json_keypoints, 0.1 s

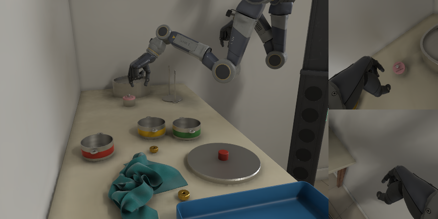R 354 -251 223, 3 -2 -100, 91 -42 4, 17, tips 15 25 124, 15 70 126, 6 43 74, -10 40 66, -21 39 59. L 544 300 110, 2 3 -100, -64 -76 -4, 27, tips 15 -18 124, 15 -76 125, 7 -43 74, -10 -41 66, -22 -38 59. Base. Camera -169 1228 404, 50 -80 -34, -85 -53 -3
{"right": {"points": [349.5, -248.6, 343.1, 337.1, -242.9, 222.4, 370.3, -258.3, 223.9], "thumb": [14.9, 24.5, 124.3], "index": [14.9, 69.5, 125.7], "middle": [5.8, 42.9, 74.1], "ring": [-9.5, 40.1, 65.8], "little": [-21.2, 38.6, 59.2]}, "left": {"points": [541.2, 296.3, 229.7, 529.1, 281.9, 108.9, 559.3, 317.9, 110.7], "thumb": [14.9, -17.5, 124.0], "index": [15.5, -75.9, 125.3], "middle": [6.5, -43.2, 74.0], "ring": [-9.8, -40.6, 65.5], "little": [-21.6, -38.5, 59.0]}, "base": [0.0, 0.0, 0.000]}

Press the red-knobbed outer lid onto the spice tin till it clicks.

{"right": {"points": [349.4, -248.5, 343.1, 337.1, -243.0, 222.5, 370.3, -258.4, 223.9], "thumb": [15.0, 24.6, 124.3], "index": [14.7, 69.2, 125.6], "middle": [5.7, 43.0, 74.3], "ring": [-9.6, 40.1, 65.3], "little": [-21.1, 38.8, 58.7]}, "left": {"points": [502.5, 331.8, 229.4, 491.4, 315.8, 108.6, 516.8, 355.6, 110.3], "thumb": [15.6, -17.3, 123.9], "index": [15.4, -76.4, 125.3], "middle": [6.5, -43.2, 74.1], "ring": [-9.8, -40.2, 65.8], "little": [-21.3, -38.4, 58.9]}, "base": [0.0, 0.1, 0.000]}
